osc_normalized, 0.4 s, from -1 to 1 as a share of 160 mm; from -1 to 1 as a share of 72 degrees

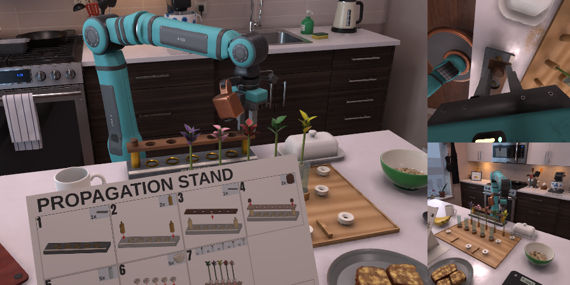R 381 341 104, 0 0 -100, 84 55 0, 32. Camera 1488 79 582, -90 14 -42, 15 99 -1

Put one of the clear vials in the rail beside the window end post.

[0.071, -0.187, 0.409, -0.001, 0.002, 0.007, 0.24]
